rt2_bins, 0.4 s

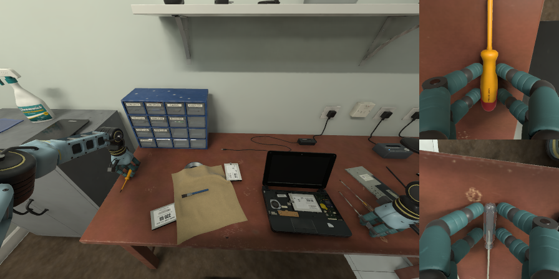R 343 -574 15, 0 -1 -100, -11 99 -1, 15, tips 19 -14 131, 19 17 131, -19 16 131, -19 -16 131. L 575 393 16, 0 0 -100, 1 100 0, 13, tips 19 14 130, 19 -15 131, -19 -17 131, -19 17 131. Base. Camera 138 1 581, 77 1 -63, 2 -100 0

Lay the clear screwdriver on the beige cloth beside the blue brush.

0 128 128 128 128 128 128 255 128 132 126 128 122 125 128 122 125 128 135 125 128 128 128 128 128 128 255 128 128 128 128 128 128 128 128 128 128 128 128 128 128 128
